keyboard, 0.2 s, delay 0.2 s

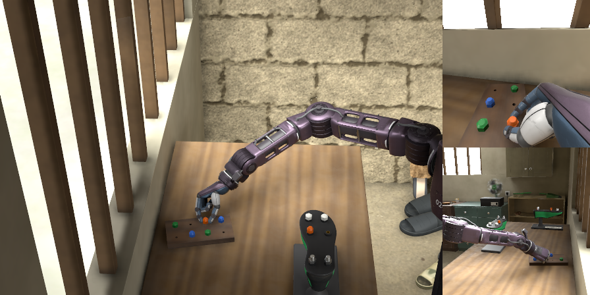R -81 1421 1600, -11 76 -64, -98 1 19, 5, tips 13 26 104, 14 52 105, 6 37 56, -8 35 49, -18 34 45. Base. Camera 1451, -1 59 81, 100 3 0

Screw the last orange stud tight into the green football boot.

> x5 index 0 2 1
